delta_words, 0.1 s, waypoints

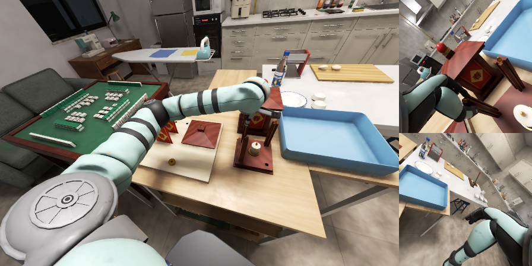R 426 171 -16, 0 100 0, 83 0 56, 81, tips 13 -10 103, 18 89 104, 3 90 105. L 151 376 397, -3 100 2, -33 1 -94, 10, tips 15 -22 104, 15 -51 106, 6 -38 52. Base. Head 33 38. Camera 529, -8 73 68, 99 10 0

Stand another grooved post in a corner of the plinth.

R right 0 tipaway 0 L left 7 up 22 away 3 tipaway 0 open 14t498511501i499486500m500501505 B500500500 E499499
